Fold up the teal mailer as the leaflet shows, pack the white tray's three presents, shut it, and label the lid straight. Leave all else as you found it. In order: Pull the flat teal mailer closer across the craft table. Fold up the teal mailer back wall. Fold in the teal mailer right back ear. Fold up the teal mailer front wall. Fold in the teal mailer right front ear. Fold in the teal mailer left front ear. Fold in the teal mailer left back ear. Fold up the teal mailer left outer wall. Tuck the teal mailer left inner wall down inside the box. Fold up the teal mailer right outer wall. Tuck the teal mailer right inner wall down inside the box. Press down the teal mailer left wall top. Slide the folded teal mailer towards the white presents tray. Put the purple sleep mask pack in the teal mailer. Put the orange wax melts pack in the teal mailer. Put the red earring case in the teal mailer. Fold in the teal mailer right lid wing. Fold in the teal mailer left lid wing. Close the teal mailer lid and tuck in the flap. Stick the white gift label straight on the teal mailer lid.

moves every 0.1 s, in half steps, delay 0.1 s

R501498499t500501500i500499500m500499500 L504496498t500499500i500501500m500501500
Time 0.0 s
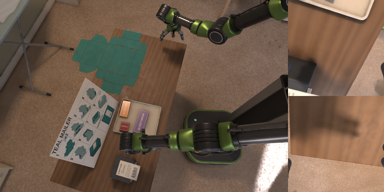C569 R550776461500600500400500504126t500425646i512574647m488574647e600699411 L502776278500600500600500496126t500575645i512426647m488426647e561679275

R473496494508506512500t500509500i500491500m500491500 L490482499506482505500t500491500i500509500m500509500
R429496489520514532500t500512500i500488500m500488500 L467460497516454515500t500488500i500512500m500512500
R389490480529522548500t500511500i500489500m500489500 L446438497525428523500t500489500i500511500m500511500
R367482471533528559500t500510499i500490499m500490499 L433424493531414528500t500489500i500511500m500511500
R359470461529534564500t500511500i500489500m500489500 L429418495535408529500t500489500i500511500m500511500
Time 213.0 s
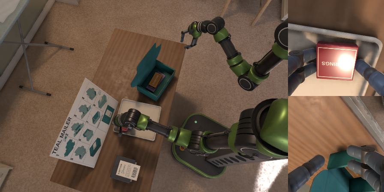C569 R567758437464593492557515419031t500475645i512524647m488524646e647740364 L470795315500600500401500517050t500534645i512467647m488467647e568738280

Lt500490498i500508498m500508498
Lt500486497i500511498m500511498
hold
Lt500486497i500511498m500511498
hold
L501496499
L501486499
L504468501
L517432508500504500500
L536404517500510500500
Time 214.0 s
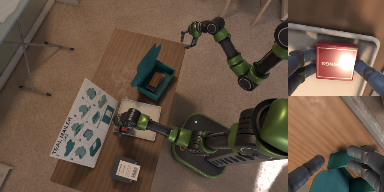C569 R566758437464593492557515419031t500475645i512524647m488524646e647740364 L470791315500600500402500517050t500533645i512467647m488467647e568738280

L568396535500514500500
L599408549499516499500
L623424561499518499500
L632434566499518499500
L638438568501518499500
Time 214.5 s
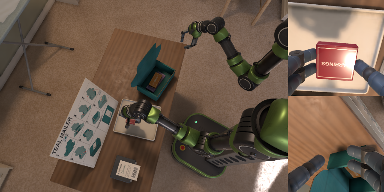C569 R567758437464593492557515419031t500475645i512524647m488524646e647740364 L488774324499600500404499528050t500533645i512467647m488467647e578739277

L636442570501518499500
L633446580501518499500
L622456592500518497500
L599474614500518497500
L574494632500516497500
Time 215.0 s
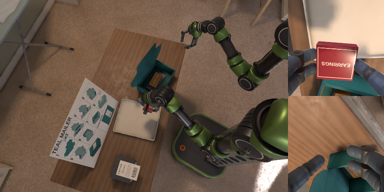C569 R567758437464593492557515419031t500475645i512524647m488524646e647740364 L512764340499600500408500539050t500533645i512467647m488467647e584740275

L548510649501516499500
L532522656501518499500
L522526658501518499500
L518528659500518500500
L518528659501518501500
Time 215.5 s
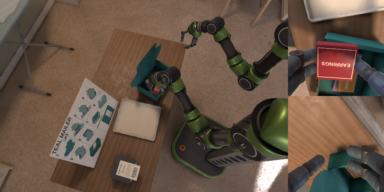C569 R566758437464593492557515419031t500475645i512524647m488524646e647740364 L519768369500600499413501549050t500533645i512467647m488467647e576738290

L516528652503516500500
L512520611503512500500
L507512563
hold
hold
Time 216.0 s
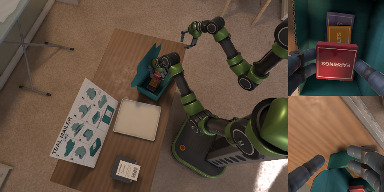C569 R567758438464593492557515419031t500475645i512524647m488524646e647740364 L522772390500600499417501555050t500533645i512467647m488467647e572733303

hold
hold
L500538497
L499574499
L500598497
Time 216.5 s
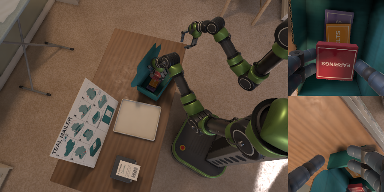C569 R567758437464593492557515419031t500475645i512524647m488524646e647740364 L522776390500600500417500556050t500533645i512467647m488467647e572734303

L501592499
L503564497
L503536497
hold
hold
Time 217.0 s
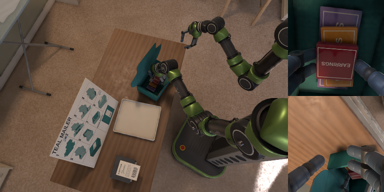C569 R567758437464593492557515419031t500475645i512524647m488524646e647740364 L522789390500600500417500556050t500533645i512467647m488467647e573734302

hold
hold
R452482494495496493500 Lt500490499i500508499m500509499
R402464489491492483500 Lt500497500i500503500m500503500
R356450486486488477500 Lt500501500i500499500m500499500
